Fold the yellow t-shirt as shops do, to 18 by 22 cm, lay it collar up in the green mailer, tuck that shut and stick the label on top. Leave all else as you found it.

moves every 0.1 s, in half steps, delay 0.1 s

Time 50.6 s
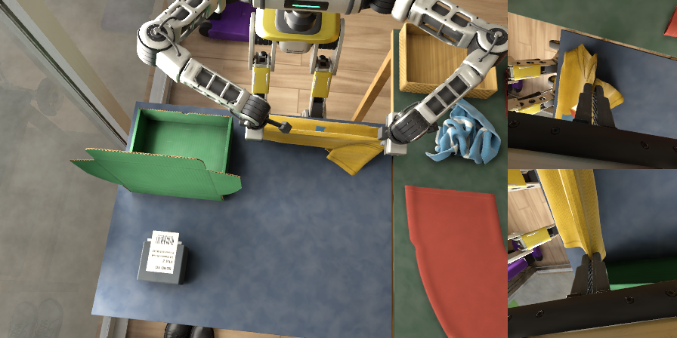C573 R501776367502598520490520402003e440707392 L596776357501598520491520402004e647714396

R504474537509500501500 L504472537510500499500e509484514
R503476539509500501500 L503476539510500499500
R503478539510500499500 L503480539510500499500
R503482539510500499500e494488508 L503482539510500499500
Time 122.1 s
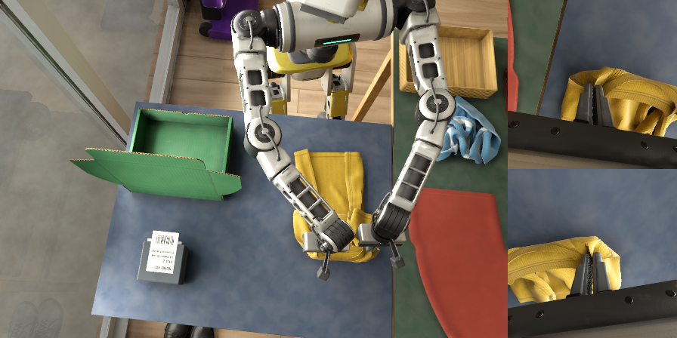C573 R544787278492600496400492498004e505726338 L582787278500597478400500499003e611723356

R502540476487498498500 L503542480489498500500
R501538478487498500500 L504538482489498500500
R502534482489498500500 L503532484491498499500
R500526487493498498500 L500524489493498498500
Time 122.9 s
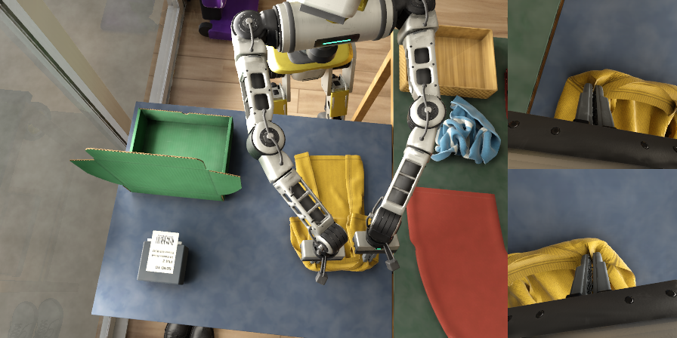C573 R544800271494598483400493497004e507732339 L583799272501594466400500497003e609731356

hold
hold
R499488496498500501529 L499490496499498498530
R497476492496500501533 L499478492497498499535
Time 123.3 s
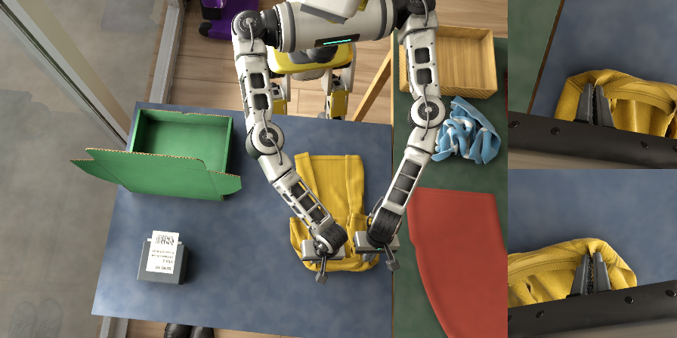C573 R544799271494598482400493497004e506732339 L583799272500594466400500497003e609731356

R497456497 L499458496502500499500
R499442504503502501500 L501440502506500500500
R500428513506502500500 L501428508510502499500
R501428521510502499500 L503428516513502500500
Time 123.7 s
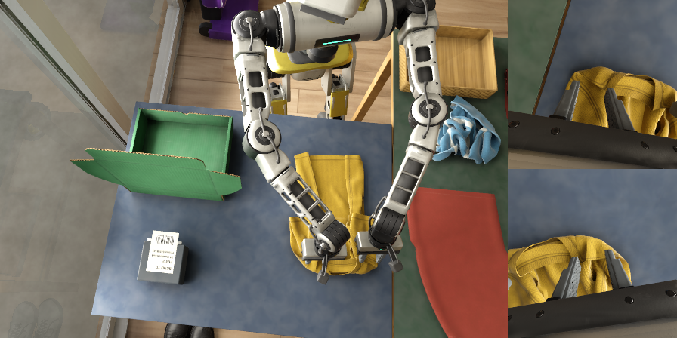C573 R544789271493598482400492498037e504725338 L583789272501595468400500497038e608725356

R498444530510504499500 L507444525513502500500
R495462540510504499503 L510464535515502501503
R496472554511504496500 L513478550515504501500e548464504
R494476568511504496500 L519480565515504499500e570462512
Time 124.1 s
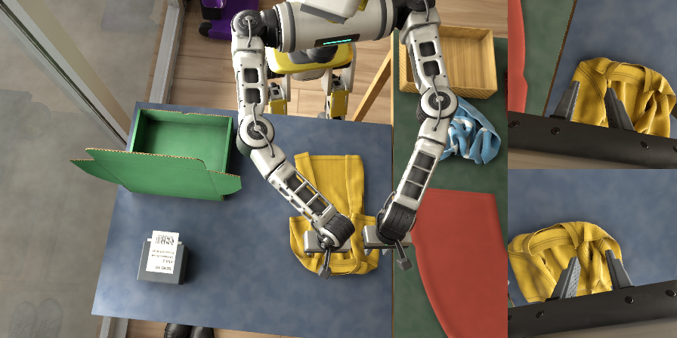C573 R544779277494599488400494499040e499721337 L584779277501597476400501499041e612720356

R492480579509502497500e436478505 L523482583515502499500e583460520
R491482588509502497500 L524484591517502500500
R486486594511504496500 L523488596517502500500
R486488594511504496500 L521490596517502500500
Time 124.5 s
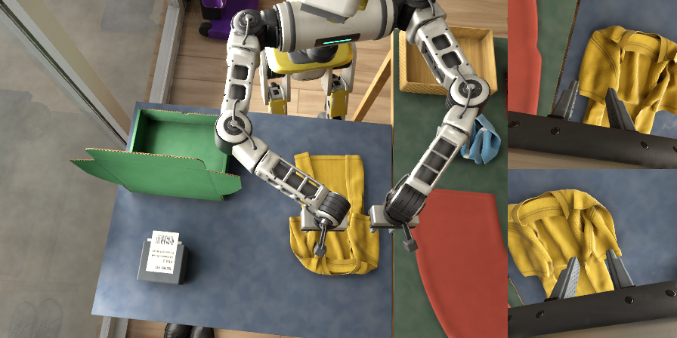C573 R542774293496600495400496501040e486717338 L589775293501599486400501501041e628712360

R486492592511504496500 L518492593517502500500
R484494588511504496500e448494516 L515496586517504500500
R480500583512502498500 L510500577515504499500
R479502579512502498500 L506502572513502500500
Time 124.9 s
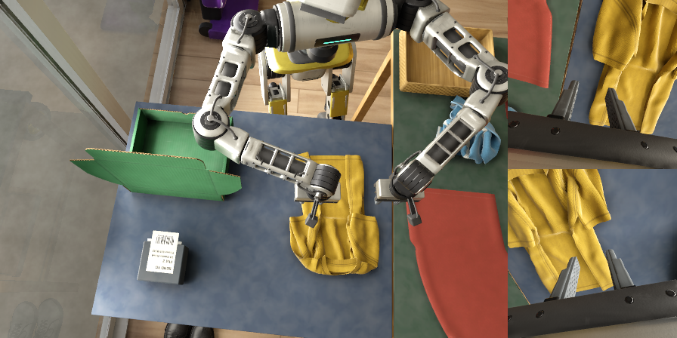C573 R539772312499600502400499504040e474716341 L593773312501600498400501503041e641708366

R478504576515504499500 L507504568513502500500
R473508573515504499500 L505508564513502500500e522492515
R471512574513502500500 L505512562513502500500
R466514573513502500500 L504512560513504500500
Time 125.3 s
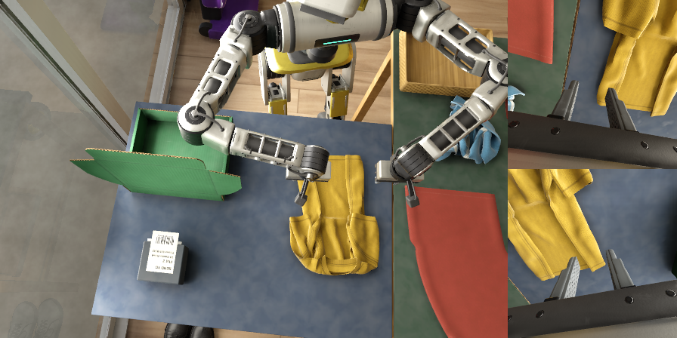C573 R533773330501599511400500506040e463717346 L594774328501600507400501505041e648706371

R464516572513502500500 L506516559515504499500
R463516570513504500500 L505518556513502500500
R463518564513504500500 L505520549510502499500
R467518556510502499500 L504518541510502499500
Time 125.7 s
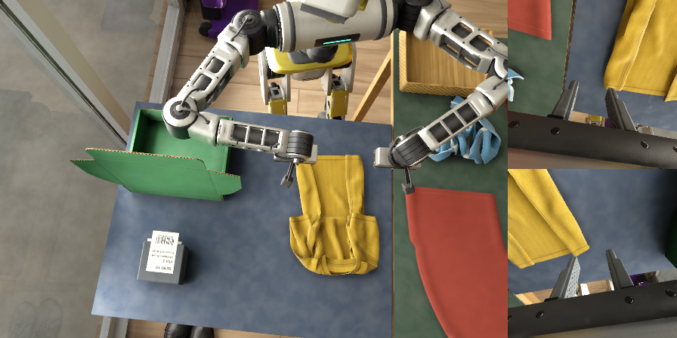C573 R526776344501598518400500508040e456719350 L595777339502599515400501507041e651708373

R474516541508500499500 L502514531508502499500
R482510527 L501510521
R491506516 L501506510503500501500
hold
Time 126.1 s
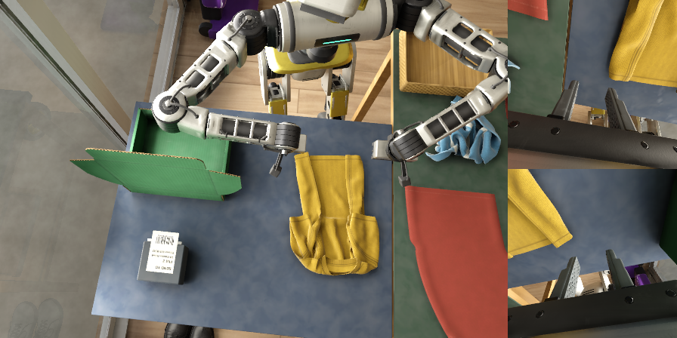C573 R521779353502597524400500509040e449722354 L596780346502598520400501509041e653709374

hold
hold
R506500498500502500500 L501500496499496498500
R514502497499502498495e506496494 L499500490497490499500
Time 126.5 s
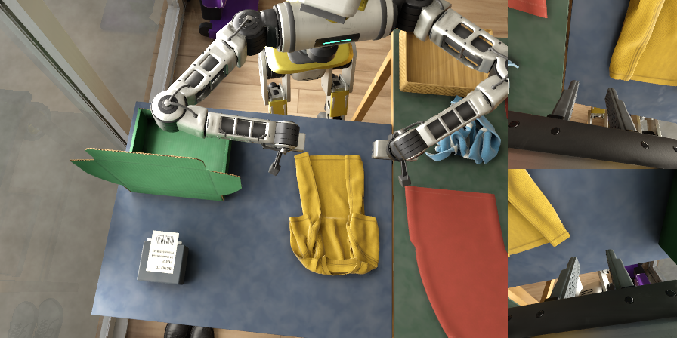C573 R520779354502597524400500509040e449722355 L596781347502598521400500508041e653710374

R523506498497500497500e513496489 L498500482497484497500
R531506498494500496496e518500485 L498502475497478497497
R537508498492500496500e523504481 L498502471495472498500
R539510497492502496496e525504481 L497502467493468498500
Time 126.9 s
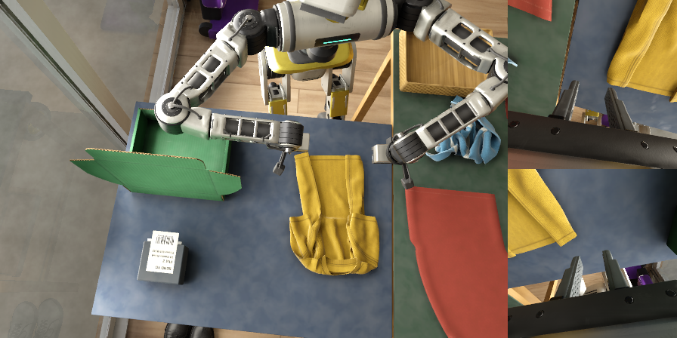C573 R525780353504597522400502509031e452722352 L596781343502598519400502497038e652709373

R540512499492502494500e526504483 L496502465492468496500
R540510499492500494495e526502483 L496502465494468496500
R540510499492500494500 L496504465494468496500
R539512497492500494496 L496504465494468496500
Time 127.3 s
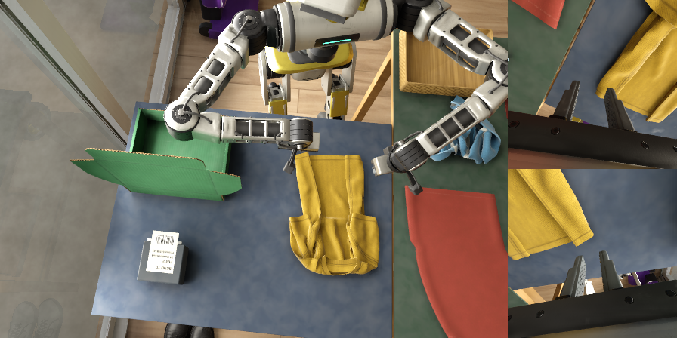C573 R533783353507598516401505510022e458722348 L595781336500599515404504474038e650709371

R537514498492500496500 L496504465492466496500
R537514498492502496496 L496504465492466496500
R537512498492502494500 L496506465494468496500e481494490
R535512498494500494496 L496506465494468496497
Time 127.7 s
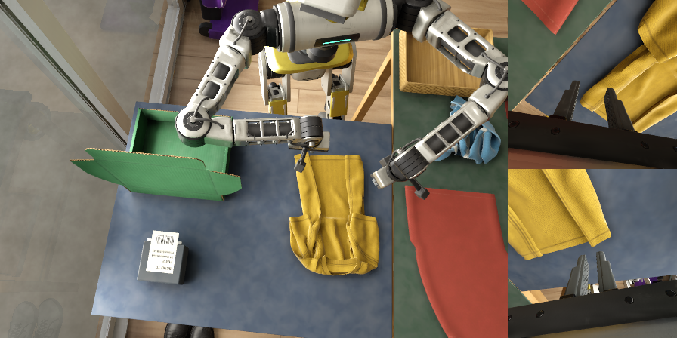C573 R542786352510599510401509510014e466724344 L594782328500600510415505448038e645709368

R534514499494500494500 L496504465492468496497
R534514499492500494500 L496506465493468498500
R534514499494500496500 L496506463495468498500
R532512500496502495500 L496508463497466499500
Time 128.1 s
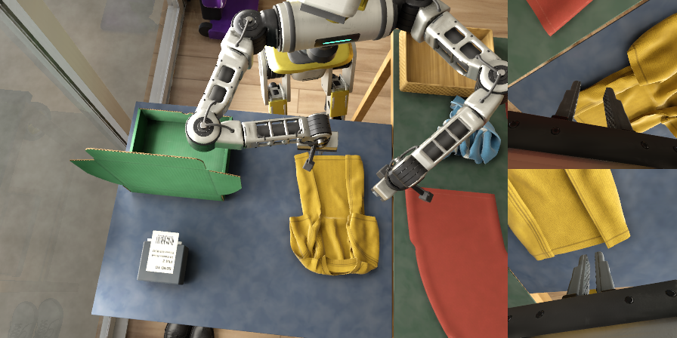C573 R549788352514599505401513510010e470726342 L593783321501600506427504431035e642709367

R529512498496502495500 L496510463497466499500
R530512500496500495497 L495512461496468499500
R530514500497500497500 L495514461496468499500
R530514500497500497500e527502493 L495518461496466499500
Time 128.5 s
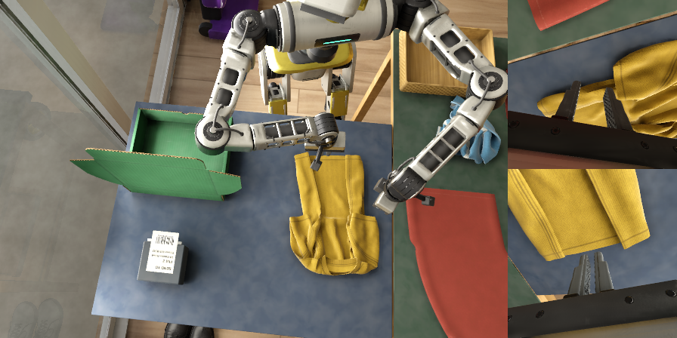C573 R556791352518598502402517510004e477729340 L592786312500600504449503414035e636712363

R529516498496500495500 L494520464497466499500
R527518499498500494495 L494520466497468499500
R525522500498500494500 L495522468496468499500
R525524498496502495500 L496524470496468499500
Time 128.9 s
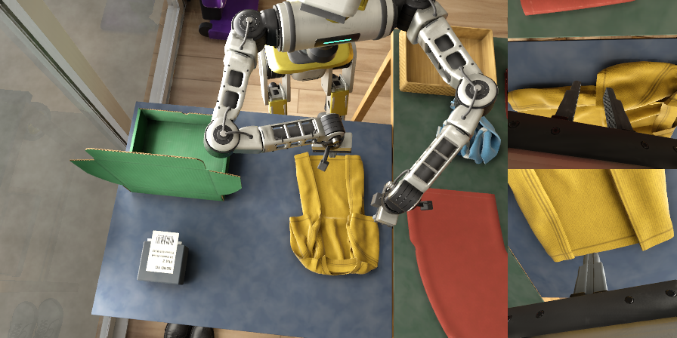C573 R562794352520598500402520509000e480730339 L591789305500600502469502405035e631715361

R523530498 L496526476497474499500
R516534498499500496500 L496526482498482501500
R513532500 L496524489498490501500
R508526499 L497520492500494500500
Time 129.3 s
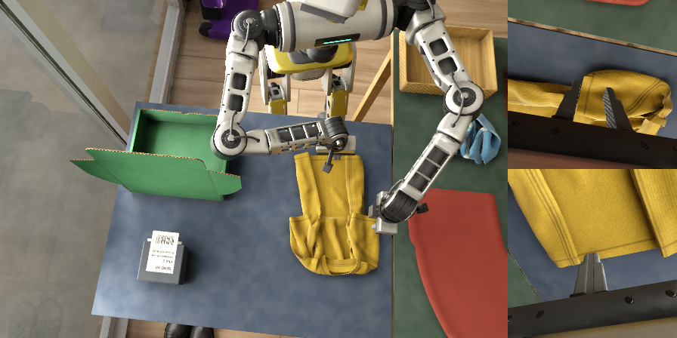C573 R566801351523597498403523510000e484735339 L590796300500600500489500401035e626720359

R504516501499500498500
hold
hold
hold
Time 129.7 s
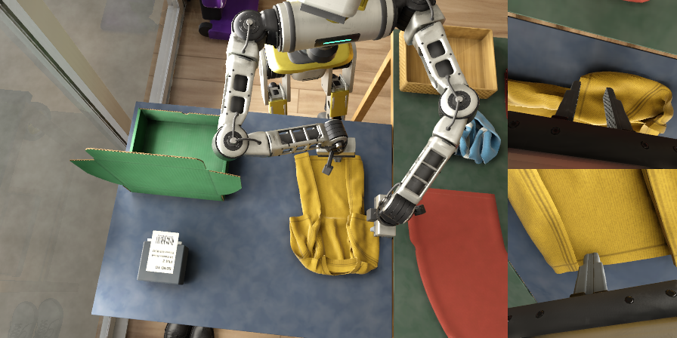C573 R567804351524597498403524509000e485737340 L590798299500600501490501400035e625721358

L502502499
L499510498
L499520498
L499526498
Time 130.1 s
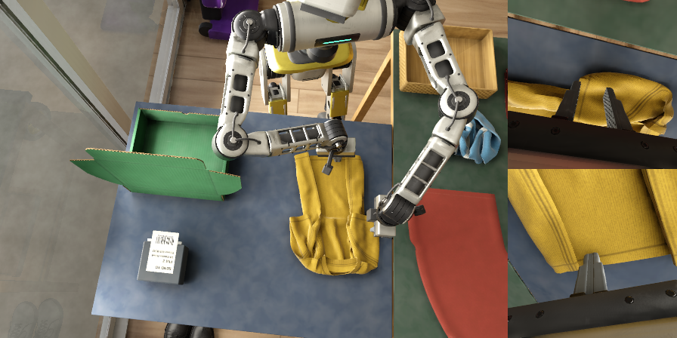C573 R567804351524597498403524510000e484737340 L590799299500600500490500400035e625722358

L501526496
L501516496
L499508496498500501497
L499504498
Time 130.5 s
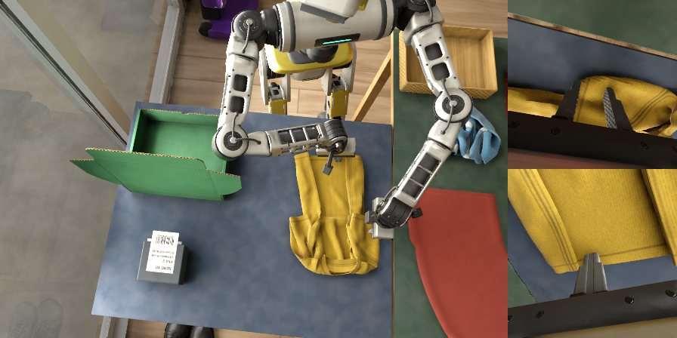C573 R567804351524597498403524510000e484737340 L590803298500600501490501400034e623725358

L500506500
L502506499
L500506500
hold
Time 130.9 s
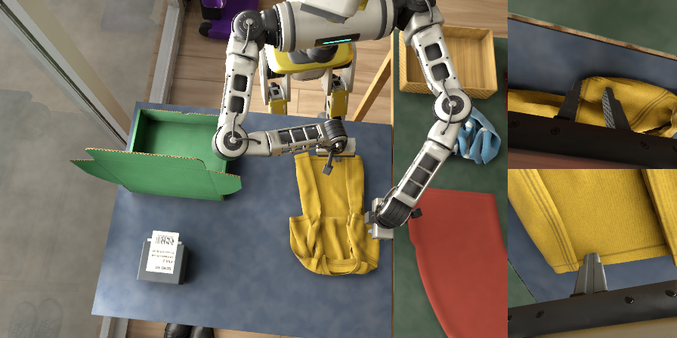C573 R567804351524597498403524510000e484737340 L590804298500600500490500400032e623726358

L500502500500500500497
L500502500
L500504500
L500506500
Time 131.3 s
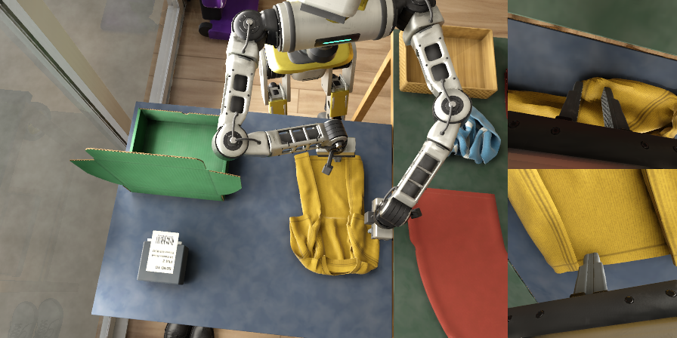C573 R567804351524597498403524510000e484737340 L590805298500600500490500400029e623726358

L500506500500500500496
L500506500
hold
L500506500
L500506500502500499496
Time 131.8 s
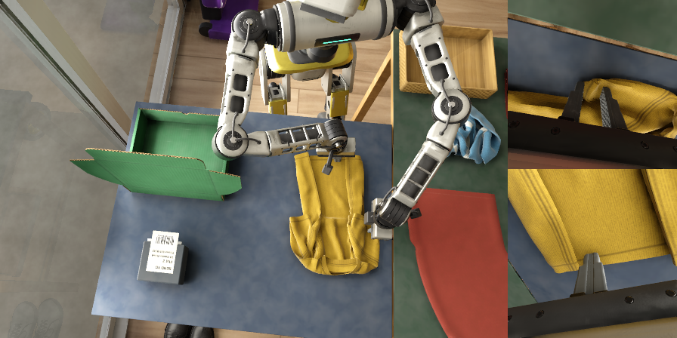C573 R567804351524597498403524510000e484737340 L590805298500600500490500400025e623726358

hold
L501508502500500500496
hold
L501506502502500499494
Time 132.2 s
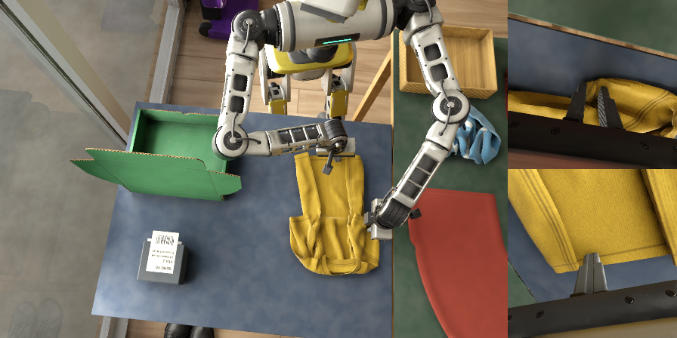C573 R567804351524597498403524510000e484737340 L590805298500600499490499400018e622727358

hold
L501508502500500500496
hold
L501506502500500500497
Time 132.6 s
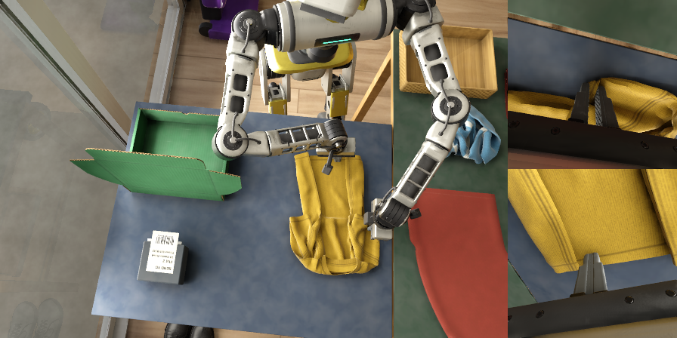C573 R567804351524597498403524510000e484737340 L590805298500600499490499400010e622727358

hold
hold
hold
hold
hold
L501508502
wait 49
R500502500499500504500
R502502499501500510500
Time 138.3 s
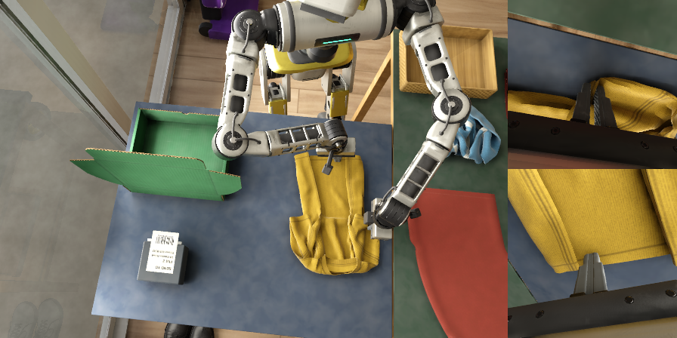C573 R567804351524597498403524510000e484737340 L590805298500600499490499400007e623726358

R506502498502500516500
R508502499501500521500
R510502499503498527500
R512502498504498528500
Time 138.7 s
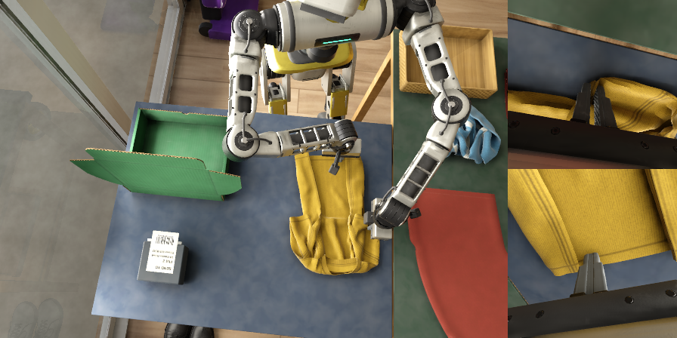C573 R568805351511599499401511510000e491736339 L590805298500600499490499400007e623726358

R516502498502500518500
R521500499
R525500498e526496502
R529500498e530494502
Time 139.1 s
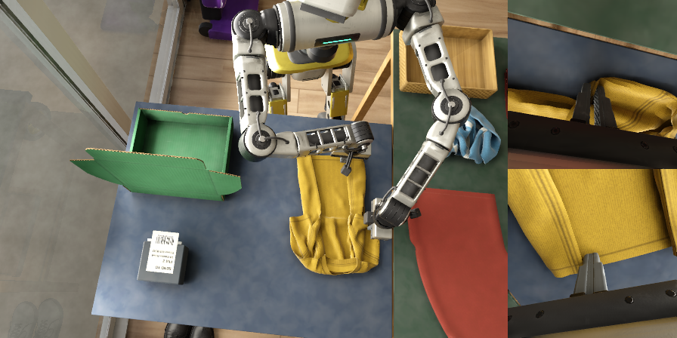C573 R572805351500600500400500509000e502735339 L590805298500600499490499400007e623726358

R530500496
R530500496
R528500496
R529498498
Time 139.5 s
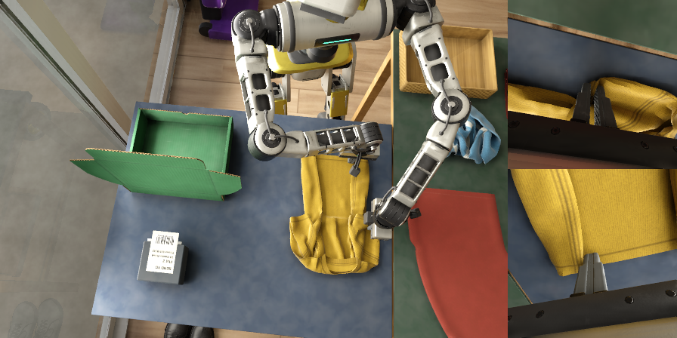C573 R578805350500600500400500509000e508734339 L590805298500600499490499400007e623726358

R527498499
R527496497
R527496497
R527494497
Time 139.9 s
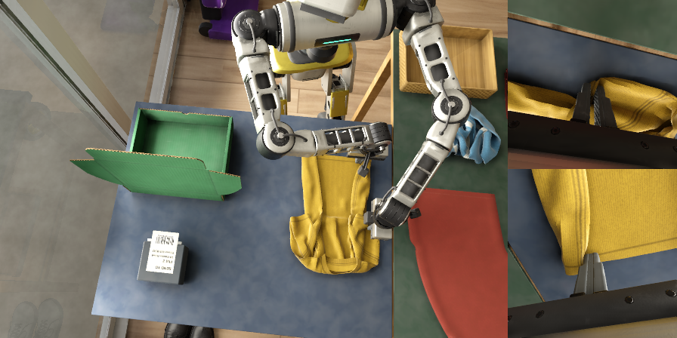C573 R584804350500600500400500509000e513735340 L590805298500600499490499400007e623726358

R527492497
R527490497
R526490495
R524492496
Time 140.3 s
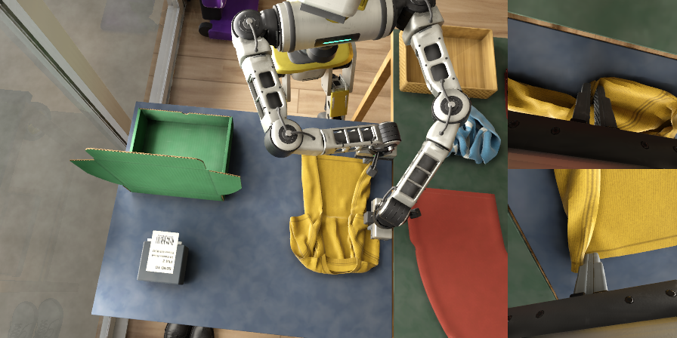C573 R590802349500600500400500509000e518734342 L590805298500600499490499400007e623726358

R522494497
R521494499
R516496498
R512498498
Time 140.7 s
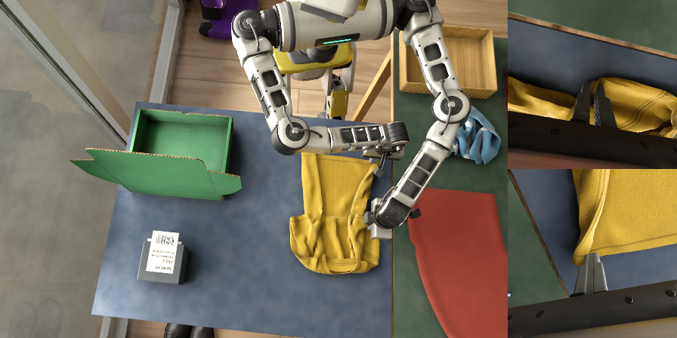C573 R594801349500600501400500509000e523734343 L590805298500600499490499400007e623726358

hold
hold
hold
R501502497498500501514
R502506493
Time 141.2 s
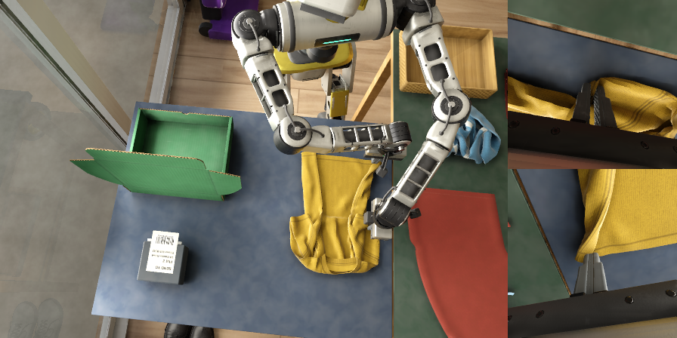C573 R595800349500600500400500509000e524734344 L590805298500600499490499400007e623726358

R505510490500500500512
R504514488
R502518489500500500508
R501520491500500500500
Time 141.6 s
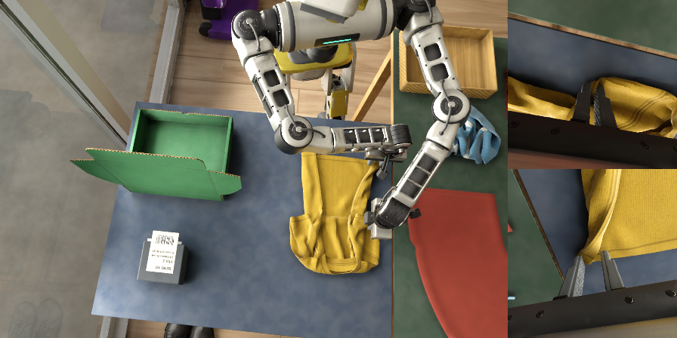C573 R596802347500600500400500509025e525735344 L590805298500600499490499400007e623726358

R502520493
R501520496
R501516497
R499516498 L502508499
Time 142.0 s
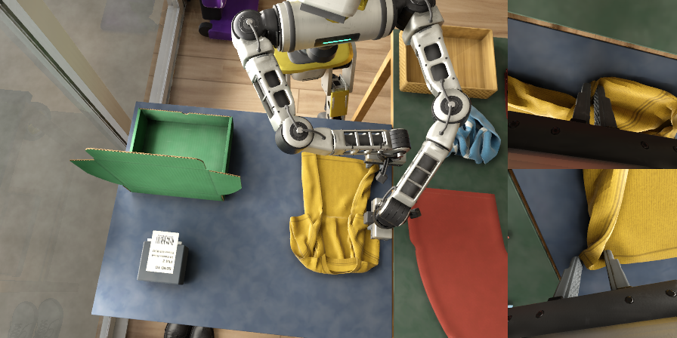C573 R596805346500600500400500509034e526737345 L590805298500600499490499400007e623726358

R499512498
R499510498
R499508498
hold
R499508498499500498495
R499506498
